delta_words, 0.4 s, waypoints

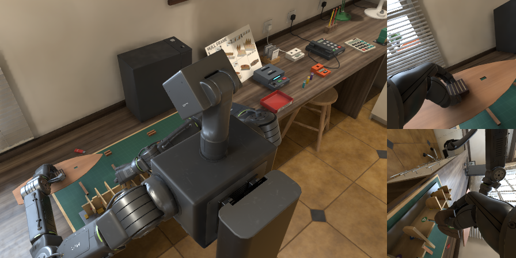R -276 982 766, -36 82 45, -81 -3 -59, 0, tips 13 33 105, 20 45 106, 5 46 106, -8 36 48, -18 35 43. L -533 963 774, 16 87 47, 60 29 -75, 28, tips 12 -19 105, 19 -60 105, 6 -60 105, -8 -36 47, -18 -35 42. Base. Camera 1135, 0 68 73, 100 0 0

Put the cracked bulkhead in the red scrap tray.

R right 71 up 17 away 68 tipaway 1 cw 9 tipright 6 close 1t501515495i497491497m499493497r500500500l500500500 L right 0 tipaway 0 close 15t503474492i499515496m499511496r500500500l501501501 B500500500
